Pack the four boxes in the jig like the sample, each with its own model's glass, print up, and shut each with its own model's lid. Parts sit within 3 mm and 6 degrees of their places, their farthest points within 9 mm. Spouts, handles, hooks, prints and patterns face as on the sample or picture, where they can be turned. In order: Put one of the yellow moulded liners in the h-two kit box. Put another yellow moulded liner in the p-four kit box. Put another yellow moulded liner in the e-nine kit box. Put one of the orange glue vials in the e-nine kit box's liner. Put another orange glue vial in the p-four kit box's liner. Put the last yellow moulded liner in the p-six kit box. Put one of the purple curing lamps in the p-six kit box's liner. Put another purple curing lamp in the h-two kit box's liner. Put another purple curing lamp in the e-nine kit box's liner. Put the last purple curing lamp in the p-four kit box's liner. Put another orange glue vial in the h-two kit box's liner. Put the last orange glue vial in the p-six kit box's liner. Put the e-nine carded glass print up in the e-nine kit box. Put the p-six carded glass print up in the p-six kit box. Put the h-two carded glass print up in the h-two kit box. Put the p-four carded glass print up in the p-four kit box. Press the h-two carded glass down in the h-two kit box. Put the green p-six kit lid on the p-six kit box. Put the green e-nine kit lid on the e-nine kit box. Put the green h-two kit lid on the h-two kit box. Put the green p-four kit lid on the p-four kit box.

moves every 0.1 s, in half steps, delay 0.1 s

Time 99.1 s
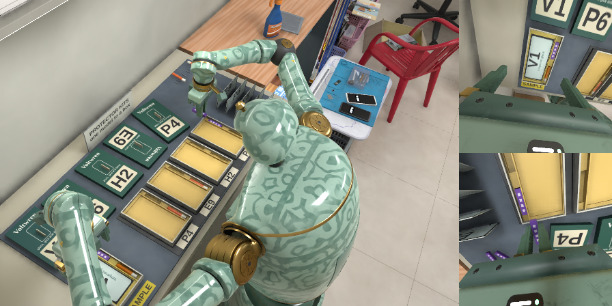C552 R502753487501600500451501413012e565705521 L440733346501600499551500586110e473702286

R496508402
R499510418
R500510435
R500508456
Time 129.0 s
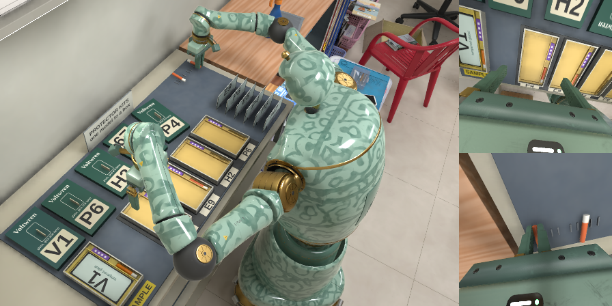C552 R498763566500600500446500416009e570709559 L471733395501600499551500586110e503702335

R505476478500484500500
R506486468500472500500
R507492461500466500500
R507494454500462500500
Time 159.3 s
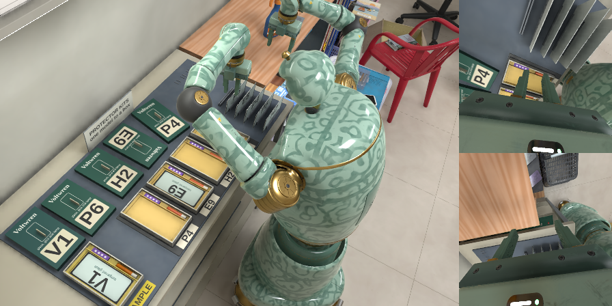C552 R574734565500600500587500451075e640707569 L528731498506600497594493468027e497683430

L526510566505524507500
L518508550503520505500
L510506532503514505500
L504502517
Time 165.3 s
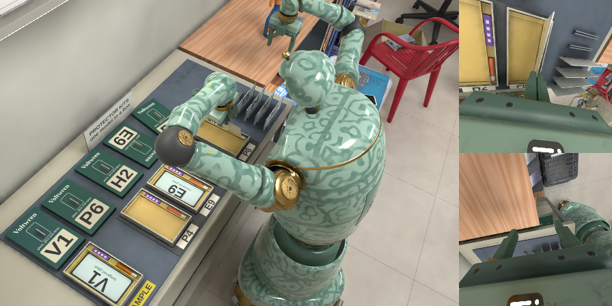C552 R574734565500600500587500451075e640707569 L524743472517594529549466581000e488678391

hold
hold
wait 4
L506506500498500499500
L510514501498500496500
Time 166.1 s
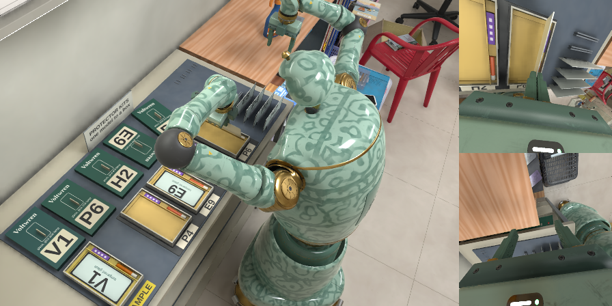C552 R574734565500600500587500451075e640707569 L523743472517594530547466581000e488678389

L512516502497500495500
L512514502
L509514502
L506514505
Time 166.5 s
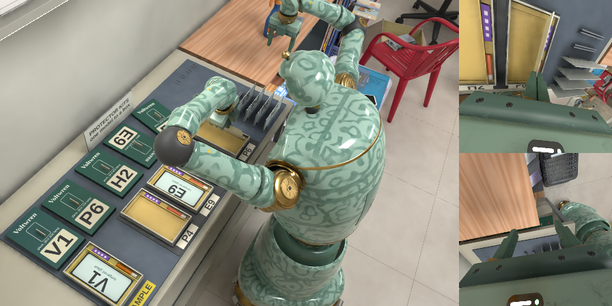C552 R574734565500600500587500451075e640707569 L526747472520594528546466582000e487679392

L500508506
L496502505
L499502502502500501500
L503504500502500504500
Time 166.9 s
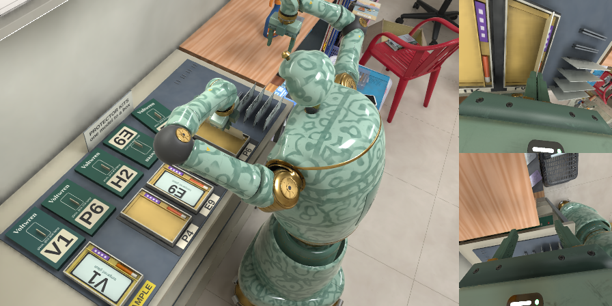C552 R574734565500600500587500451075e640707569 L526749473520594528546466582000e487680393

L506504500502500504500
L505502497
L503502497502498501500
hold
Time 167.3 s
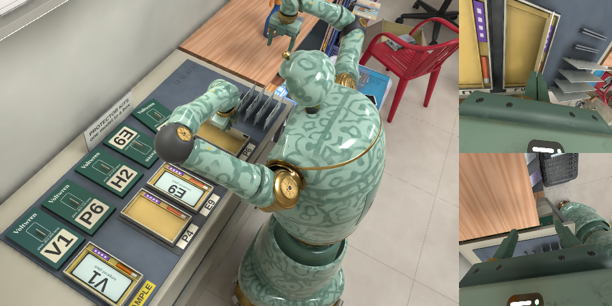C552 R574734565500600500587500451075e640707569 L526750473518594529547466582000e487679394

hold
hold
L500500500499500502530
hold
hold
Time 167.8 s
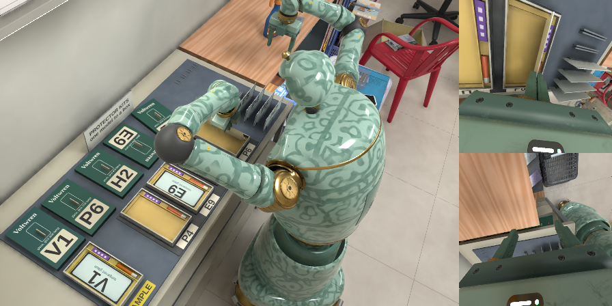C552 R574734565500600500587500451075e640707569 L526750473517594529546466582009e487679394

hold
L500500494508500496500
L496502489518500491500
L491506482524500487500
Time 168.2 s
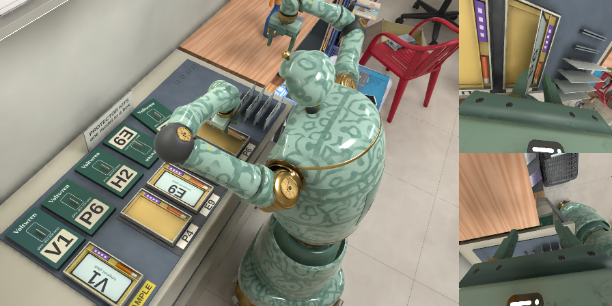C552 R574734565500600500587500451075e640707569 L526750473518593531546464581031e487680392

L490508478526500485500
L490514478522500487500
L490524478514500493500
L488526480
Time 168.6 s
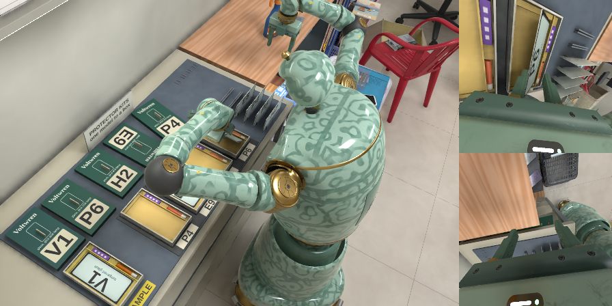C552 R574734565500600500587500451075e640707569 L524752469527584547541446573031e482692377

L491522482
L494514485
L493508486
L493496489492500504500
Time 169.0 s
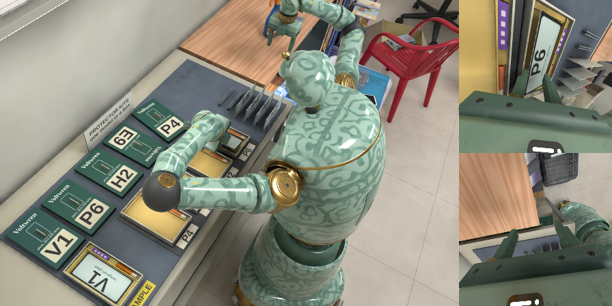C552 R574734565500600500587500451075e640707569 L522757465528583549541444572031e482697371

L496478492481500510500
L503468497477502515500
L510468501481508513500
L519474508487518510496
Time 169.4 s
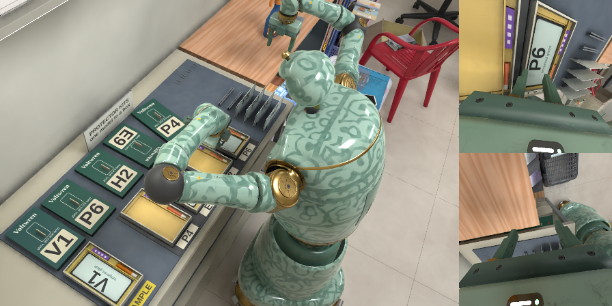C552 R574734565500600500587500451075e640707569 L521754463522589539545455577031e483690375

L528476516492528509500
L534476521495532509500
L539476522495534509500
L540476524495536509500
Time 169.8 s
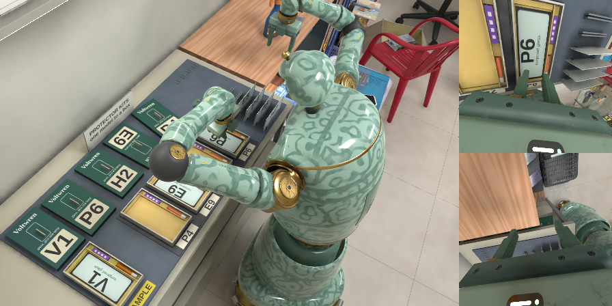C552 R574734565500600500587500451075e640707569 L527748466522593529561464570027e485683386

L539476522495536509500
L539476522496536507500
L539474522496534507500
L539476522495534509500
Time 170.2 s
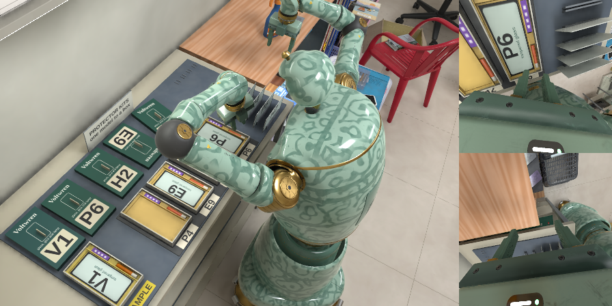C552 R574734565500600500587500451075e640707569 L535743471522596519581471552027e488679399

L538476524495536509500
L538476524495536509500
L536476522496534507500
L536478520496534507500
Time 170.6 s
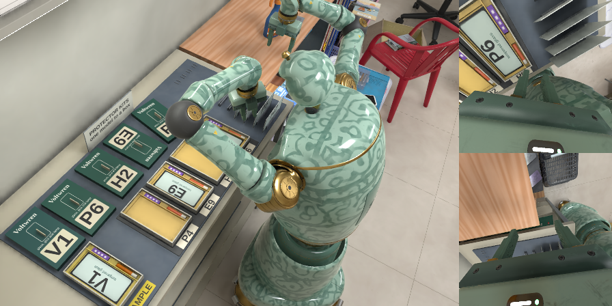C552 R574734565500600500587500451075e640707569 L544738477519598509593479529027e493675412

L533480520495534509500
L530484520495534509500
L529488519496534507500
L531490519498532509500
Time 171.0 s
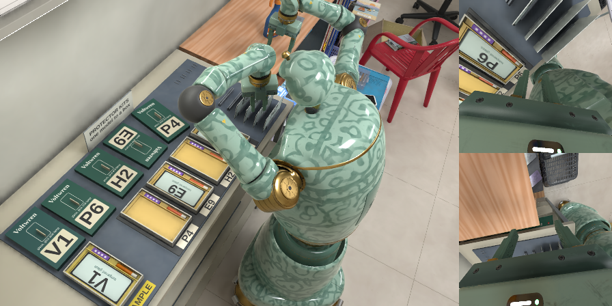C552 R574734565500600500587500451075e640707569 L551733481514599501599486504027e499673423

L539492525501532508500
L544496529504534508500
L541502529504534508500
L538508527504534508500
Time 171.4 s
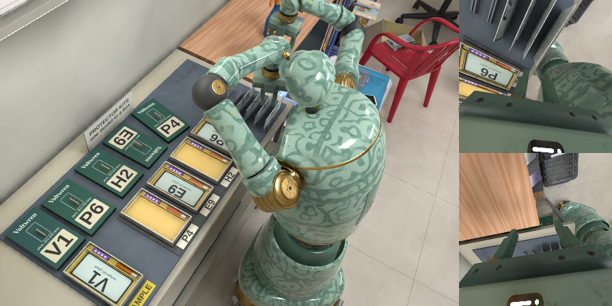C552 R574734565500600500587500451075e640707569 L559732487508600498597492478027e507673433

L536508525504534508500
L529508522504528508500
L521506515502520507500
L512502507502510504500
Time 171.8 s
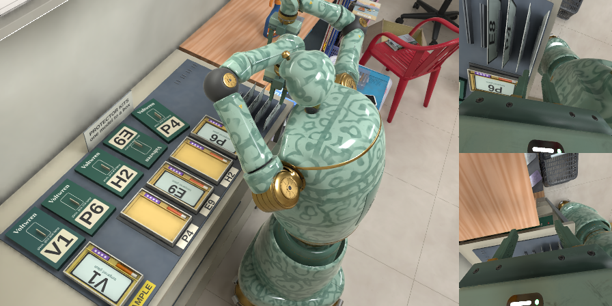C552 R574734565500600500587500451075e640707569 L566734492501600499589498455027e514675442

L504500501502504501500
hold
hold
hold
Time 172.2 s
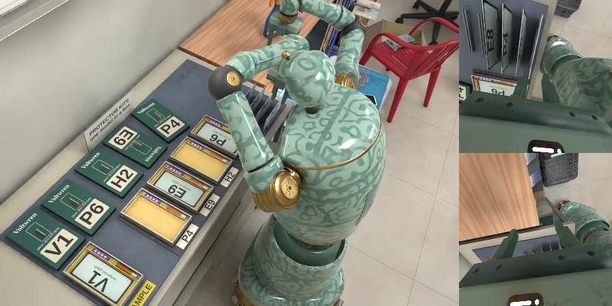C552 R574734565500600500587500451075e640707569 L568734493500600500587500451027e516675443

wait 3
L499516504500500500489
L496532507
L495546509502500501500
L495550509
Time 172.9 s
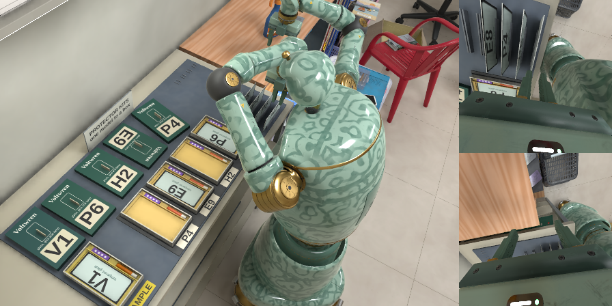C552 R574734565500600500587500451075e640707569 L567738494500600500587500451016e515678445

L496542507502500501500
L498532506
L499528502502500501500
L500526500
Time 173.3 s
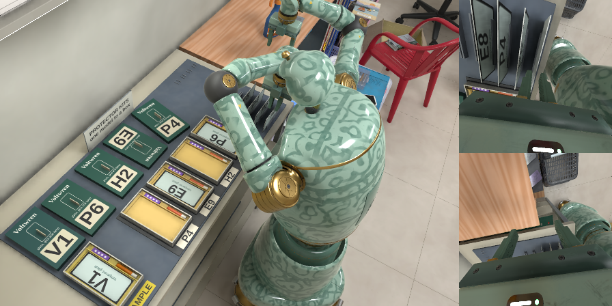C552 R574734565500600500587500451075e640707569 L566747496499600501587501451016e514683447

L500524500
L501520498
L501510498
hold
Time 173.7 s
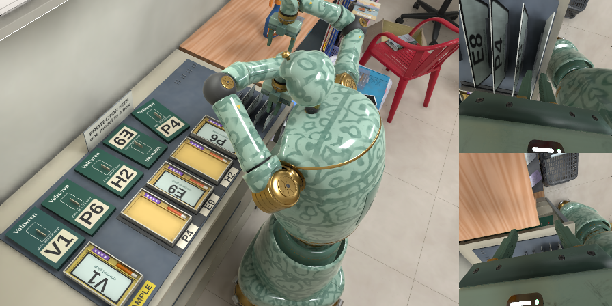C552 R574734565500600500587500451075e640707569 L566753496498600501587502451016e513686449

L500500500
L500500500500500500485
hold
L501498498
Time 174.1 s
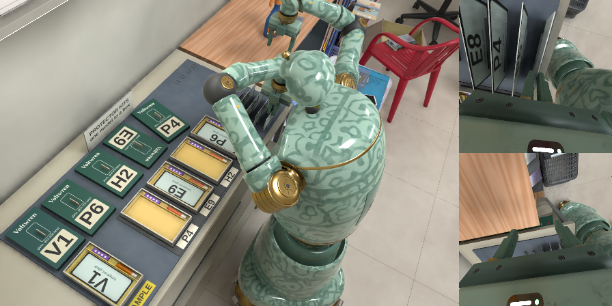C552 R574734565500600500587500451075e640707569 L566753496498600501587502451001e513686449

hold
L501486498
L501464498
L500436500
